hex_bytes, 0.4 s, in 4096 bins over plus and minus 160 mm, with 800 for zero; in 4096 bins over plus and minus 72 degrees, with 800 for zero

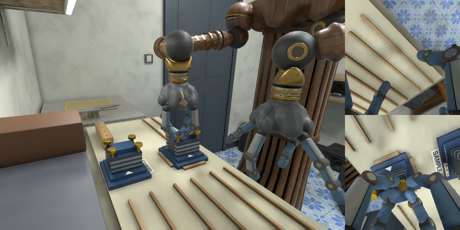R 25 262 613, 3 99 10, -77 -5 64, 23, tips 0 -21 176, 21 2 176, 0 21 177, -20 1 177. L 256 276 435, 0 100 0, 87 0 49, 88, tips 0 54 179, 146 0 158, 0 -54 179, -146 0 157. Camera 391, 1 31 95, 100 -2 0

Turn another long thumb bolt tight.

7FB8017EA8057EF385E5D8008008007F37FD7FD8077F17F88008008008018008008008008008C8800800800800800800800800800800800800
